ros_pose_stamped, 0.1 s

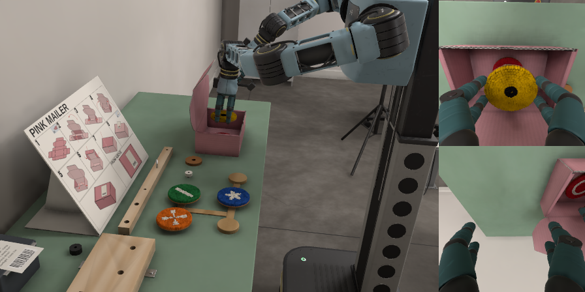R 462 -314 950, 58 0 -82, 0 100 0, 112, tips 19 -66 131, 19 66 131, -19 66 131, -19 -66 131. L 478 -75 866, 7 1 -100, 0 100 1, 74, tips 19 44 131, 19 -47 131, -19 -48 131, -19 46 131. Base. Camera 326 1334 1432, 11 -89 -44, -99 -13 3
right_pose: {position: {x: 0.4622, y: -0.3137, z: 0.9499}, orientation: {x: 0.002, y: 0.953, z: -0.001, w: 0.302}}
right_gripper: {position: 0.1117}
right_thumb: {thumb_x: 0.0186, thumb_y: -0.0660, thumb_z: 0.1312}
right_index: {index_x: 0.0186, index_y: 0.0662, index_z: 0.1309}
right_middle: {middle_x: -0.0186, middle_y: 0.0657, middle_z: 0.1308}
right_ring: {ring_x: -0.0186, ring_y: -0.0655, ring_z: 0.1309}
left_pose: {position: {x: 0.4783, y: -0.0754, z: 0.8657}, orientation: {x: 0.001, y: 0.999, z: 0.004, w: 0.035}}
left_gripper: {position: 0.0743}
left_thumb: {thumb_x: 0.0190, thumb_y: 0.0439, thumb_z: 0.1308}
left_index: {index_x: 0.0186, index_y: -0.0467, index_z: 0.1312}
left_middle: {middle_x: -0.0186, middle_y: -0.0484, middle_z: 0.1312}
left_ring: {ring_x: -0.0186, ring_y: 0.0455, ring_z: 0.1311}
base: {forward: 0.0000, left: 0.0000, turn_left: 0.000}

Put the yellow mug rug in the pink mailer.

right_pose: {position: {x: 0.4621, y: -0.3128, z: 0.9502}, orientation: {x: 0.002, y: 0.953, z: -0.001, w: 0.302}}
right_thumb: {thumb_x: 0.0186, thumb_y: -0.0665, thumb_z: 0.1306}
right_index: {index_x: 0.0186, index_y: 0.0657, index_z: 0.1308}
right_middle: {middle_x: -0.0186, middle_y: 0.0665, middle_z: 0.1306}
right_ring: {ring_x: -0.0186, ring_y: -0.0650, ring_z: 0.1312}
left_pose: {position: {x: 0.4815, y: -0.0837, z: 0.8158}, orientation: {x: 0.002, y: 0.999, z: 0.000, w: 0.042}}
left_gripper: {position: 0.0594}
left_thumb: {thumb_x: 0.0185, thumb_y: 0.0269, thumb_z: 0.1300}
left_index: {index_x: 0.0186, index_y: -0.0200, index_z: 0.1291}
left_middle: {middle_x: -0.0186, middle_y: -0.0209, middle_z: 0.1291}
left_ring: {ring_x: -0.0186, ring_y: 0.0209, ring_z: 0.1289}
base: {forward: 0.0000, left: -0.0002, turn_left: 0.000}
